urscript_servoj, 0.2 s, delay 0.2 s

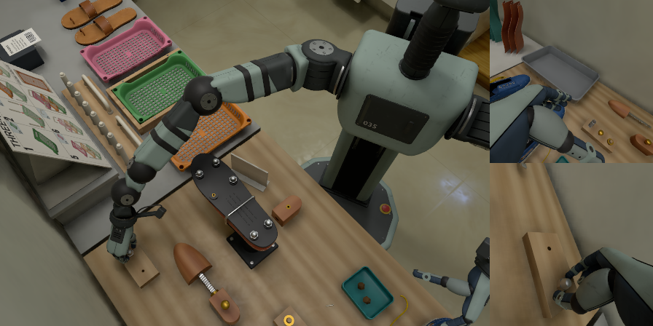R joints 103 44 23 50 4 -26 -54, 632 -482 32, 0 0 -100, 100 10 0, 13, tips 13 21 104, 13 57 105, 6 37 61, -8 34 55. L joints 145 50 65 111 57 -9 36, 529 155 355, 24 -75 -61, -78 -52 33, 81, tips 13 10 103, 18 -89 104, 3 -89 105, -11 -90 102. Torso joints 673. Base. Camera 775 -75 1093, -43 -21 -88, -43 90 0
servoj([1.8005, 0.7651, 0.3974, 0.8653, 0.0683, -0.4494, -0.9447]) # right
rq_move(214) # right
set_thumb([0.013, 0.021, 0.104]) # right
set_index([0.013, 0.057, 0.105]) # right
set_middle([0.006, 0.037, 0.061]) # right
set_ring([-0.008, 0.034, 0.055]) # right
servoj([2.5286, 0.8768, 1.1280, 1.9388, 0.9995, -0.1507, 0.6265]) # left
rq_move(0) # left
set_thumb([0.013, 0.010, 0.103]) # left
set_index([0.018, -0.089, 0.104]) # left
set_middle([0.003, -0.089, 0.105]) # left
set_ring([-0.011, -0.090, 0.102]) # left
set_torso([0.673])
set_base([0.000, 0.000, 0.0000])

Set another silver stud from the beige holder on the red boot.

rq_move(218) # right
set_thumb([0.013, 0.022, 0.104]) # right
set_index([0.012, 0.056, 0.105]) # right
set_middle([0.006, 0.036, 0.063]) # right
set_base([0.000, 0.000, 0.0001])
